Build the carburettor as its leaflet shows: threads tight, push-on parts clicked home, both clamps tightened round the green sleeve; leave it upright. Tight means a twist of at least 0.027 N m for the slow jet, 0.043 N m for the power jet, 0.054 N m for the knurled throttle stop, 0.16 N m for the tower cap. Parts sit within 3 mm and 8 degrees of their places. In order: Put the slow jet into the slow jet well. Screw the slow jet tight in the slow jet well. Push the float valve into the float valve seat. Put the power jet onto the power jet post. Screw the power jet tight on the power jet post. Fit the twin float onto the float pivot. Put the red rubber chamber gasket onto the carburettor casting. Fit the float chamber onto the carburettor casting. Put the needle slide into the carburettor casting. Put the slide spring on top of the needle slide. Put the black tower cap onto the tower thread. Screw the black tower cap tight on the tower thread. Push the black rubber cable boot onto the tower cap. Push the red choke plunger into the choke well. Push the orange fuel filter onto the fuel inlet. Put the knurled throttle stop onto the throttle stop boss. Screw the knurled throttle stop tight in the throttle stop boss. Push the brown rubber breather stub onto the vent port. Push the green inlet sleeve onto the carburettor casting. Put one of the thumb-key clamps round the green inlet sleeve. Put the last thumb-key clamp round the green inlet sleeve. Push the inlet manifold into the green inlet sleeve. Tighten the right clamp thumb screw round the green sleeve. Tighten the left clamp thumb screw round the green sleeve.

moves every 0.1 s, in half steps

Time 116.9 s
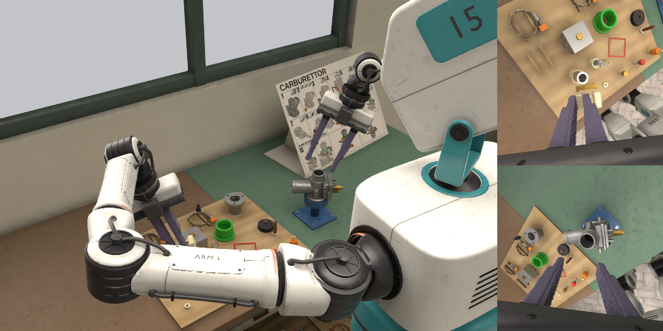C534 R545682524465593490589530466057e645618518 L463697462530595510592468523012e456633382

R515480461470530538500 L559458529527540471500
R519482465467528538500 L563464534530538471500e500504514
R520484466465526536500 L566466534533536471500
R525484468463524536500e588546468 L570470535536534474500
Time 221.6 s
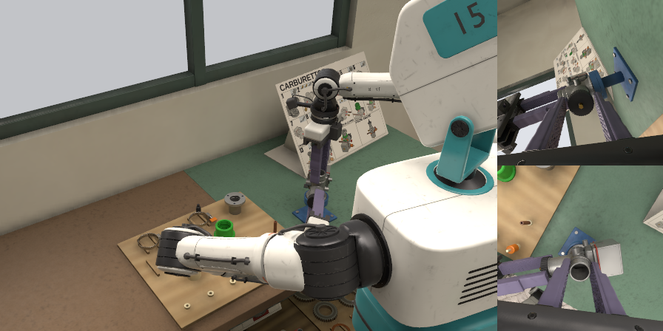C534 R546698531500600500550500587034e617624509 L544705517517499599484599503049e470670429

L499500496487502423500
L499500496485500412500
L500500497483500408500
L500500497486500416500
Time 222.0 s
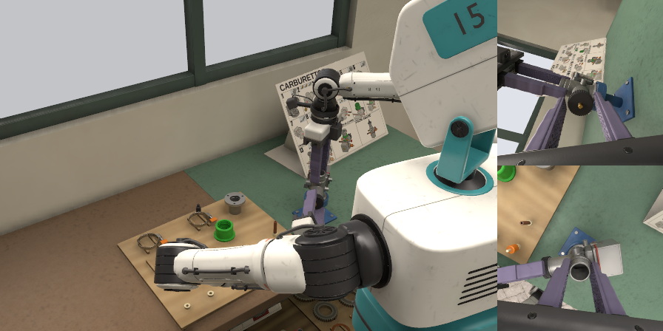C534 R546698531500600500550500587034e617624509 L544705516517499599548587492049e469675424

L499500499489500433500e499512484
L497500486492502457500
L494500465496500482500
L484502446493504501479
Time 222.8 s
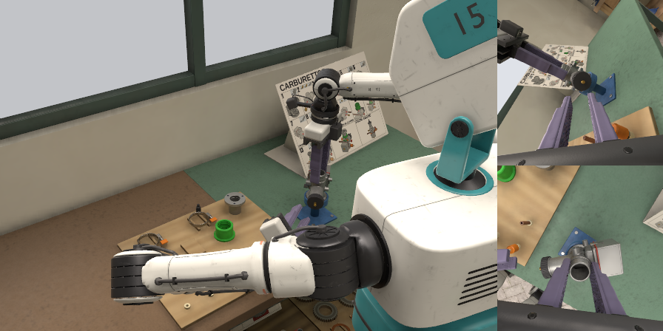C534 R546698531500600500550500587034e617624509 L531704502534520592550579464028e456659402

L416484517480540534500
L413482528484538535500
L413484534487536535500
L416486537488536537500
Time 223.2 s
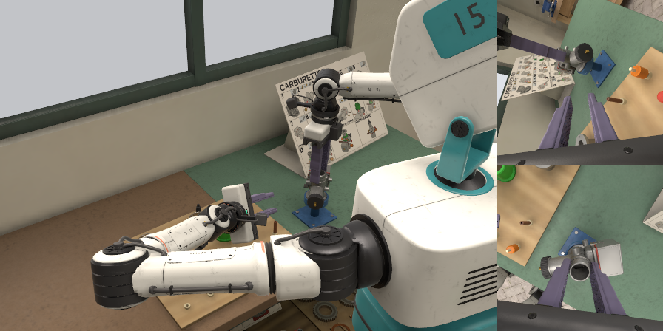C534 R546698531500600500550500587034e617624509 L512700508550542576515582445028e453647390

L416488539489534538500
L420486541492534541500
L424490537492532544500
L429496535493530545500
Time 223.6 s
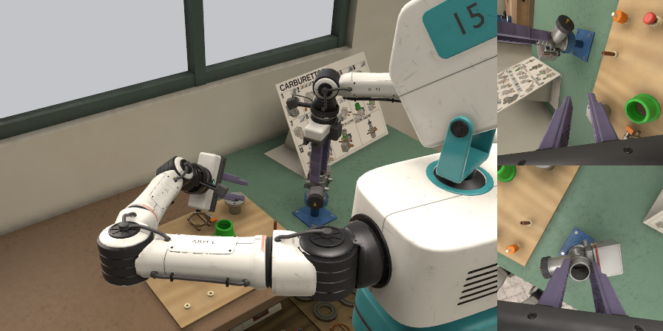C534 R546698531500600500550500587034e617624509 L496698516552560561480578441028e454645401

L433500534492530547500
L437504530492530547500
L443508527492528547500
L446514524492526547500
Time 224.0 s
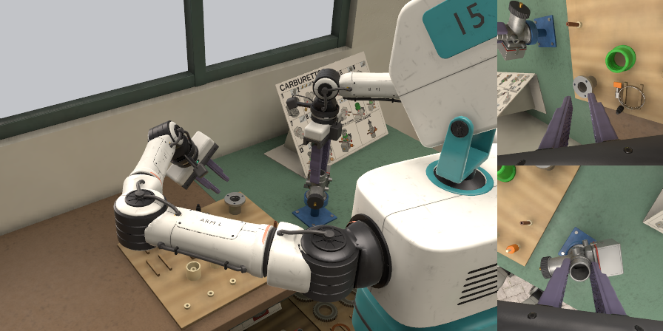C534 R546698531500600500550500587034e617624509 L481698523538581545438558447028e457640416

L450518523491528548500
L456522520489528546500
L459530518488528545500
L463538516488528545500
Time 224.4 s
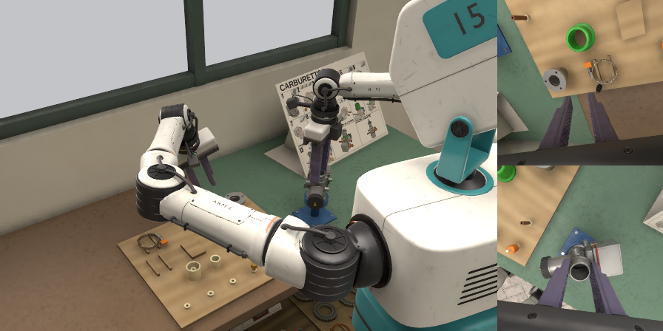C534 R546698531500600500550500587034e617624509 L471704528516594531412528461028e463636430

L467550515485526545500e538490557
L476552512487524538500
L486546511490518527500
L491536505493508515500
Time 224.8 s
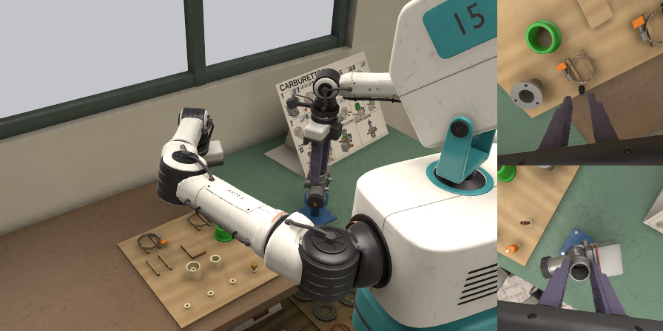C534 R546698531500600500550500587034e617624509 L466713530497598521404503474028e471636441

L497518503
hold
hold
L499516501501502501500
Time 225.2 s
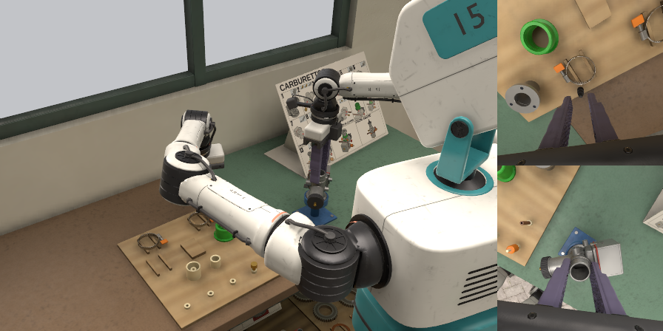C534 R546698531500600500550500587034e617624509 L466716530495598520403500475028e472637443

L497532506
L497540508
L497540508
L497532506
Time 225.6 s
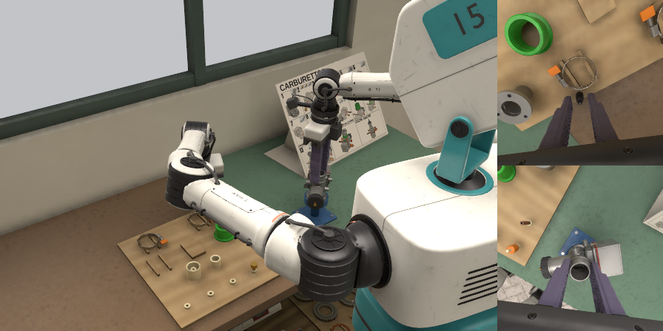C534 R546698531500600500550500587034e617624509 L465725532495598520403500475028e474642445

L500522503
L500510503
hold
L500500500
L500500500500500500472
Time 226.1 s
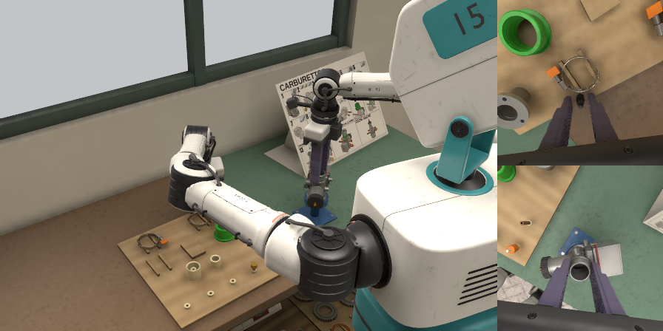C534 R546698531500600500550500587034e617624509 L465727532495598521403500475028e475644446

hold
hold
hold
hold
hold
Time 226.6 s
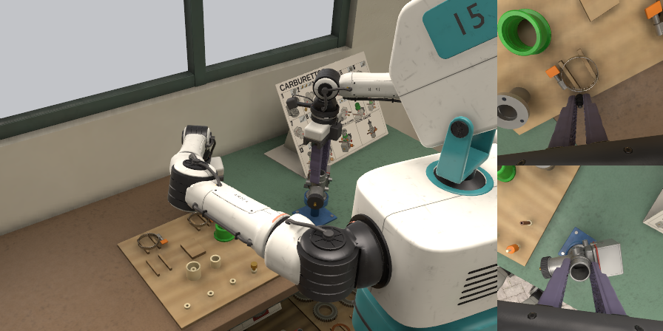C534 R546698531500600500550500587034e617624509 L465727532495598521403500475012e475644446

hold
hold
L501480499504496493500
L504458499507492485500
L510448496512486472500
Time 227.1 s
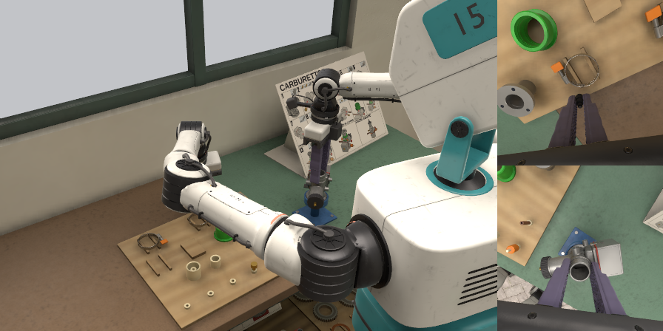C534 R546698531500600500550500587034e617624509 L466721532501597525405509471012e472642443

L519448493516482462500
L523450489518480455500
L526456484518478452500
L530462479517478451500
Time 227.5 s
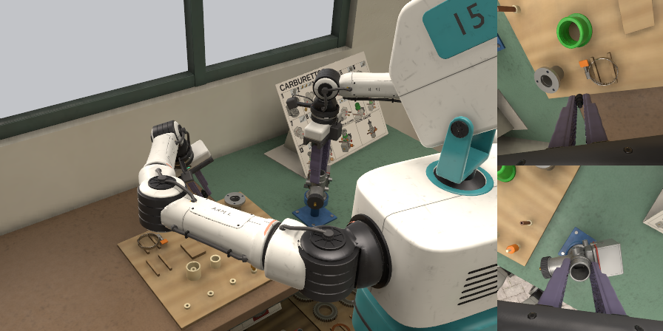C534 R546698531500600500550500587034e617624509 L470712530524589538417539461012e463643430

L533468477515480452500
L536472474514478451500
L539474471512478452500e476522429
L544476468512478452500e479518426
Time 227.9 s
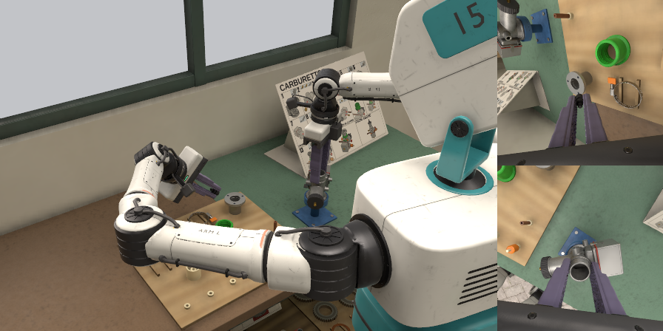C534 R546698531500600500550500587034e617624509 L479704524548569555448572455012e457648415

L549480467511476451500
L555486461509474452500
L560488459509472455500
L572492456509468461500
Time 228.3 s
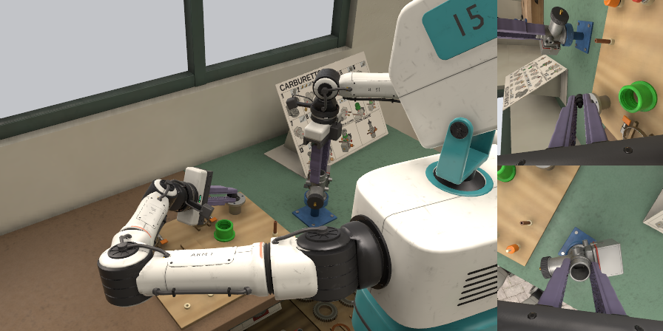C534 R546698531500600500550500587034e617625509 L492701515554546571487588454012e454652397

L579498455509464463500
L583504456510460471500
L583508462512458480500
L586508468514456486500e512544486
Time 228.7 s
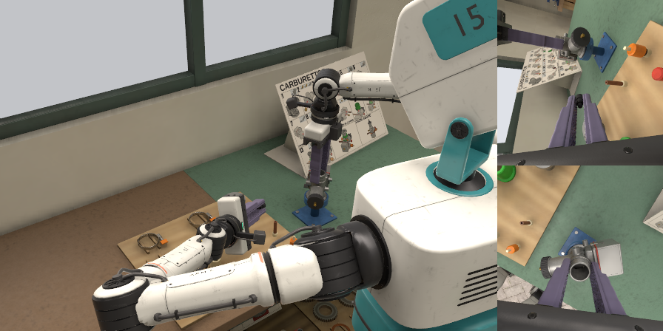C534 R546698531500600500550500587034e617625509 L510703506536530588517591462012e455656383

L587508475517454489500e518570519
L588504482523454492500
L585508485523454495500
L585508496521462496500
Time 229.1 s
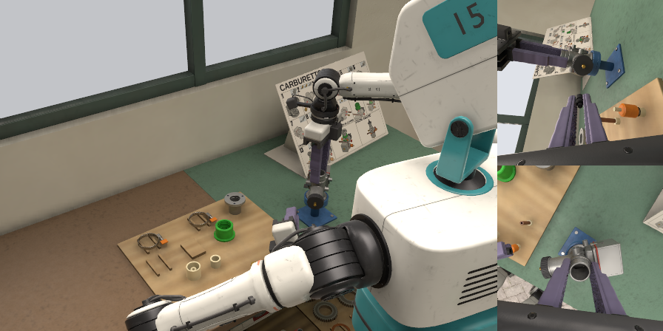C534 R546698531500600500550500587034e617624509 L530704502506513599532594486012e463678391

L580508511516474499500
L557506525508486500500
L532504530
L512502521
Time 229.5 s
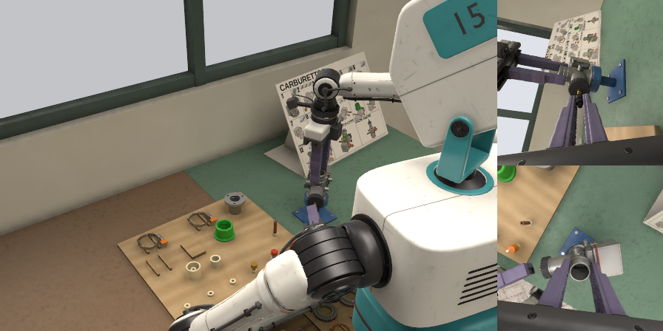C534 R546698531500600500550500587034e617624509 L541705507496507600533594494012e478697401

hold
hold
L500500500
hold
L500500503500502500500
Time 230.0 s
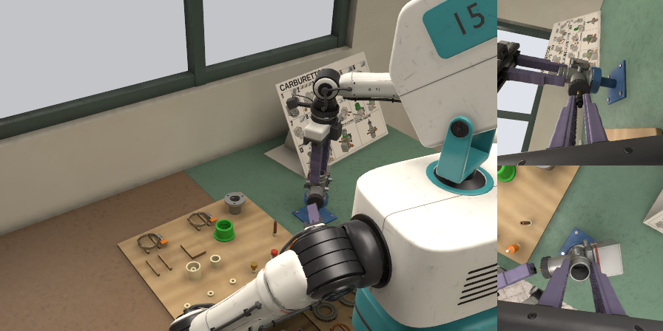C534 R546698531500600500550500587034e617624509 L541705508497507600533594494012e478697402

L499500504
L498500507
L501500510
L504498510
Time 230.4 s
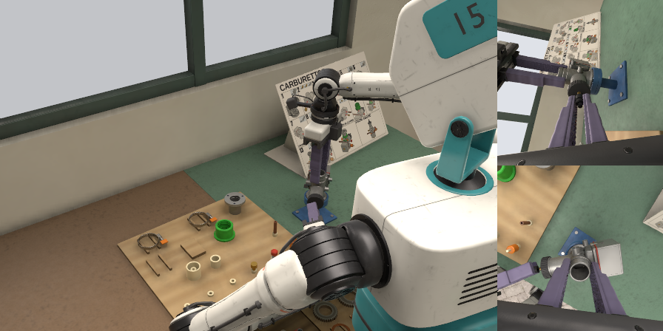C534 R546698531500600500550500587034e617624509 L541705509498507600533594494012e478696403

L503498509
L501500510
L503500511
L503500511
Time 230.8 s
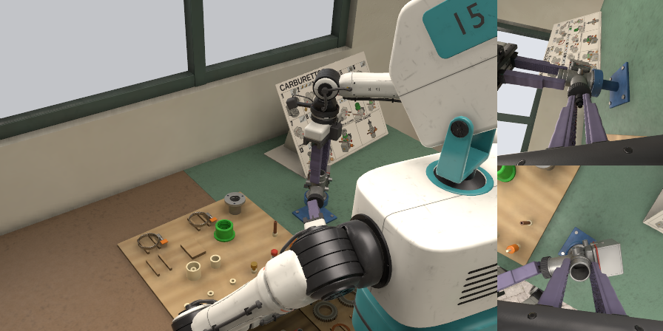C534 R546698531500600500550500587034e617624509 L542705512498507600533594494012e479697405

L501500510
L501500510
L503498511
L503498514
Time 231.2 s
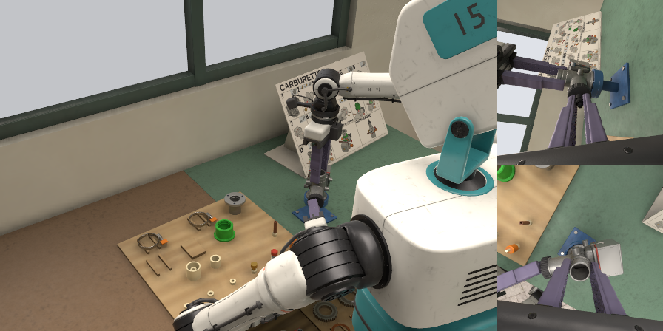C534 R546698532500600500550500587034e617624509 L542705513498508600533594494012e480697406

L502498520
L504500521
R500502503 L501502501
L500500503
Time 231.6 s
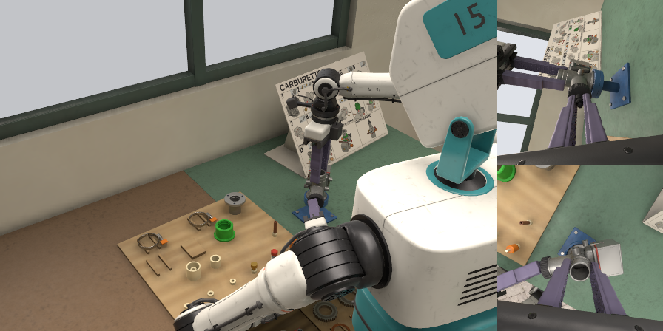C534 R546698532500600500550500587034e617624509 L542705513497507600533594494012e480697406

hold
hold
hold
hold
L500500500
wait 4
L501500501500500500514
hold
hold
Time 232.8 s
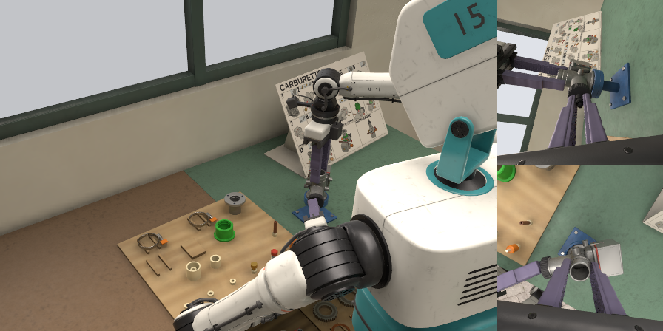C534 R546698532500600499550501587034e617625509 L542705513498508600533594494012e480697406

hold
hold
hold
L497500491
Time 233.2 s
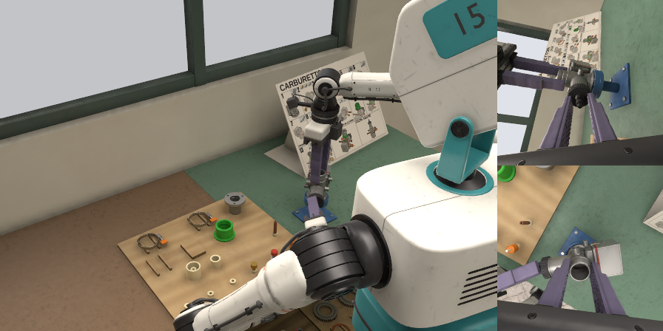C534 R546698532500600499550501587034e617625509 L542705513498507600533594494026e480697406

L494500470
R501500501 L483500450501500499505
R500500500 L466500441
R499500499503510500500 L446496447499502499500
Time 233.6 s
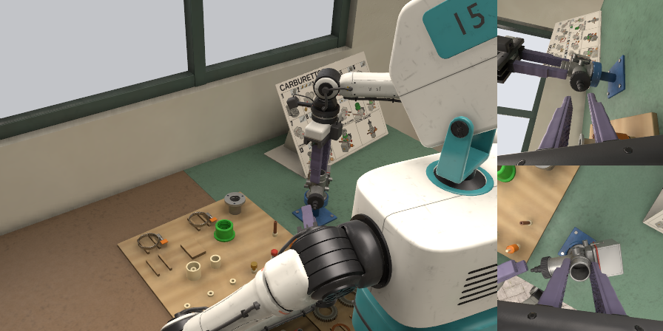C534 R546698532500600500551500586034e618624509 L536705502498508600534594494031e475694397

R499498499503528500500 L426494463496504496500
R499498499500548500500 L423494477490510487500
R500496500499568501500 L438498487484518474500
R500496500500582500500 L455500493475524466500
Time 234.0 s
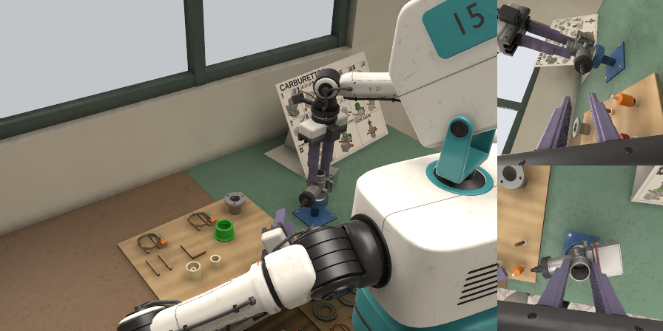C534 R546698532500600500577500564034e618624509 L523704497508515599543589483031e462675384

R499494499500586500500 L463500494471526461500
R499494499500584500500 L468498492471526461500
R500496500501584501500e497484497 L470498492470524463500
R500496500500580500500 L475498491470522465500
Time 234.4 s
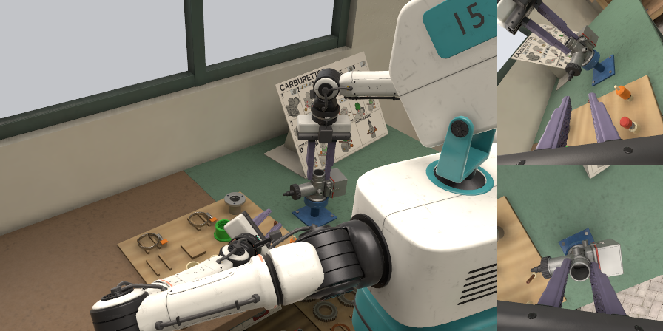C534 R546698532500600500600500496034e617622508 L514704496535532588561563452031e456656376

R500496500500570500500 L480496491471520470500
R500496500500564500500 L483496494472518474500
R500496500500568500500 L483496494469516477500e496482510
R500496500500576500500 L482500490461516479500
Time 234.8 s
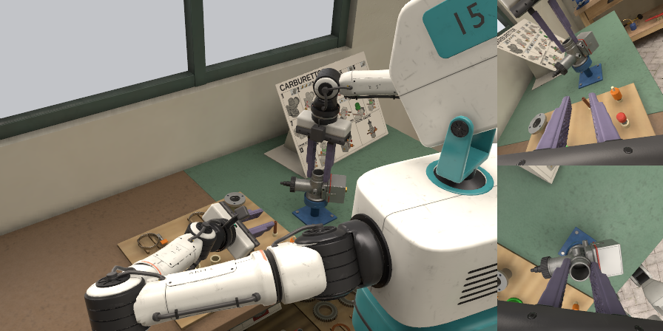C534 R546698532500600500584500446034e617620508 L510704494554542573564536432031e455649376

R499496499500582500500 L482502487452514485500
R499498501500586500500 L486502488448510495500
R499498501500586500500e495482491 L490504487446504507500
R499496501501584501500 L492506486449498519500
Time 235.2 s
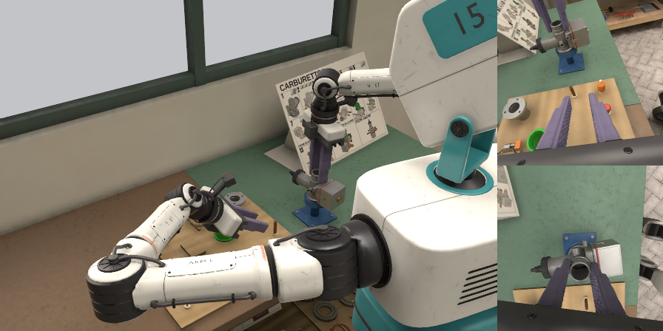C534 R546698532500600499534499406034e616618507 L507704491557566549560507420031e454647384

R500494500501584501500 L493506487451496527500
R499496501501586501500 L497508486456494532500
R499496501500586500500 L502506487460492536500
R499496501500586500500 L503506486461492540500
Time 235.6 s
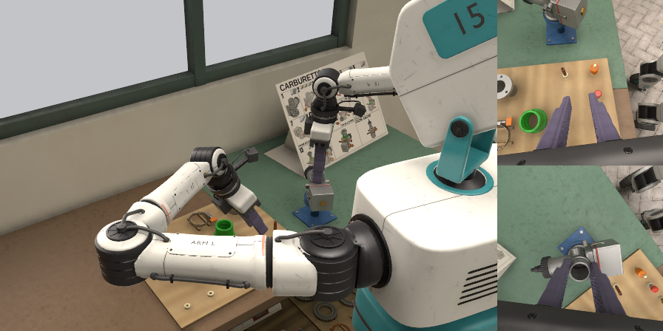C534 R546698532500600499469500405034e615615506 L506705488535590525564496423031e453643400

R499496501501584501500 L506506486464492543500
R501498501501584501500 L509504486467492543500
R500496500501586501500e493480490 L522506485472492538500
R500496500500586500500 L540512484478494529500
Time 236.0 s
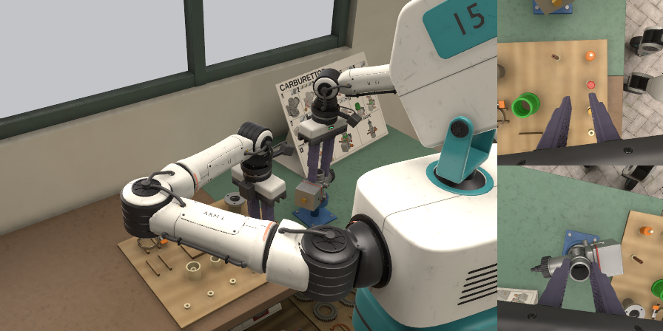C534 R546698532500600500417500444034e614612504 L510707485506600504569499428031e459638421

R500496500500584500500 L543520484487498518500
R500498500500584500500e499498499 L533528491e516500534
R500496500500586500500 L520526495
R500496500500586500500
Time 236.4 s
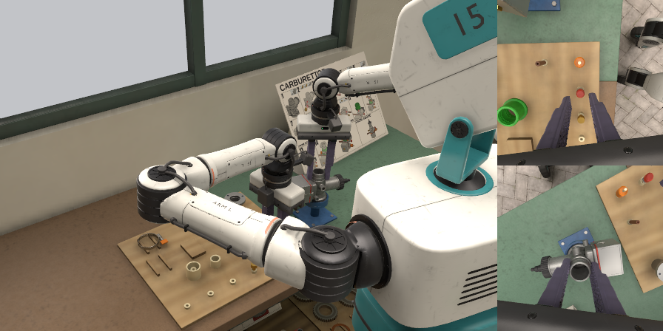C534 R546698532500600500400500498034e613611503 L516711484500600500570500428031e463638431

R500498500500584500500e501500501 L503502500
R500498500500584500500 L501500499
R500500500500574500500
R500500500500558500500e503504503
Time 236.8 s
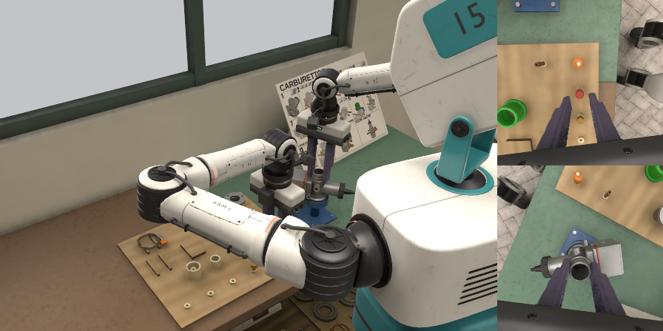C534 R546698532500600500421500561034e612610502 L516712484500600500570500428031e463638431

R500500500500538500500
R500500500
hold
R500500500501500501500
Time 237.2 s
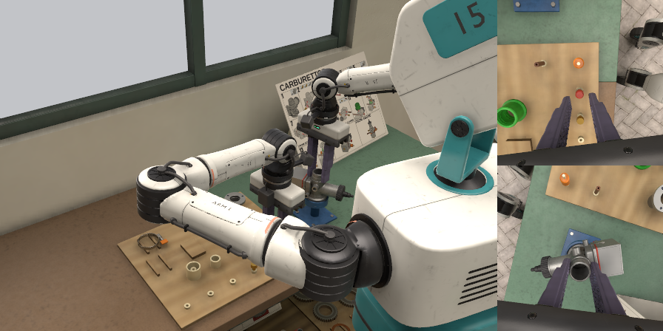C534 R546698532500600500428500570034e613611503 L516712484500600500570500428031e463638430

hold
hold
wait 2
L499500501
hold
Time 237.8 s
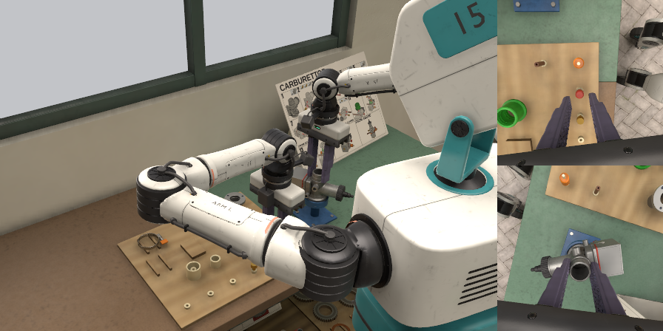C534 R546698531500600500428500570034e613611503 L516712484500600500570500428031e463638430

hold
L500502500
L501516501499498501500
L501530501
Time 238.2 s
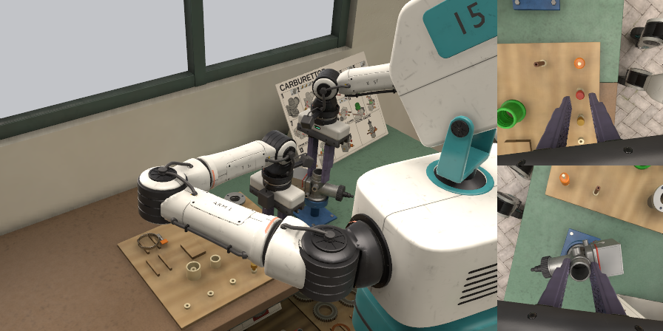C534 R546698531500600500428500570034e613611503 L516713484500600500570500429031e464638431

L501536501
L501536501
L500530500
L500520500
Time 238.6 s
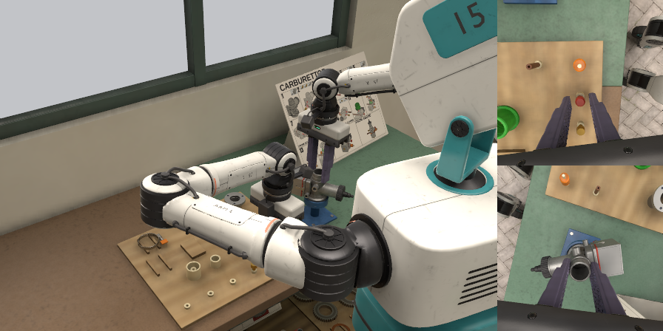C534 R546698531500600500428500570034e613611503 L516721484500600500570500429031e464642432

L500510500
hold
hold
L500500500500500500469
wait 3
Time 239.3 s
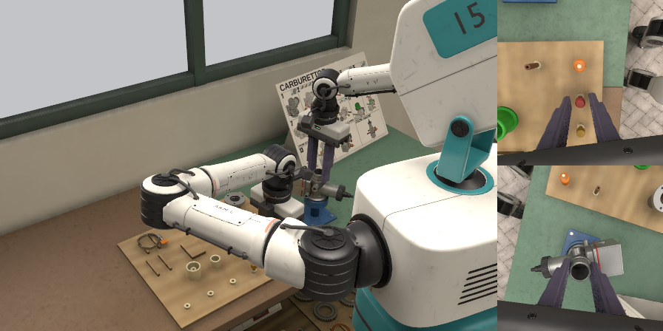C534 R546698531500600500428500570034e613611503 L516722484500600500570500429031e464642432

hold
hold
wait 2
L499480501503498500500
L500460506509498497500
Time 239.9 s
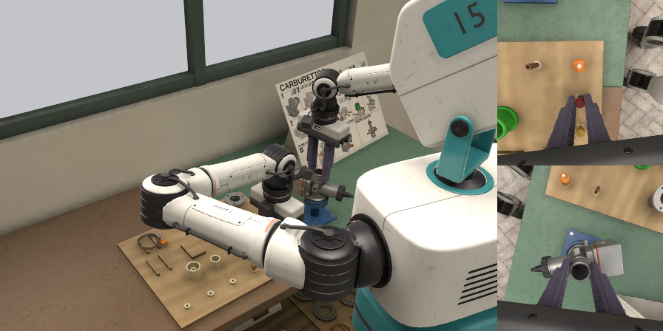C534 R546698531500600500428500569034e613611503 L516722484500600500570500429015e464642431

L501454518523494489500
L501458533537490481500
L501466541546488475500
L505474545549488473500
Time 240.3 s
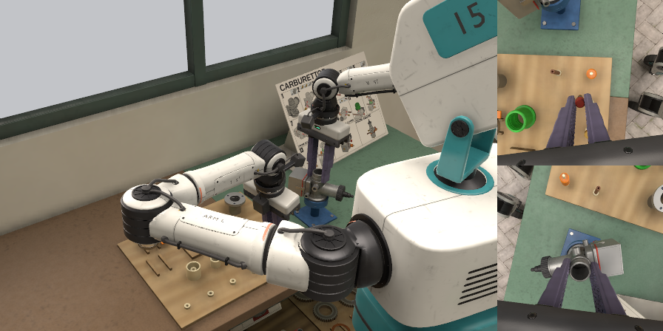C534 R546698531500600500428500569034e613611503 L516711490511596526576509435015e458641418

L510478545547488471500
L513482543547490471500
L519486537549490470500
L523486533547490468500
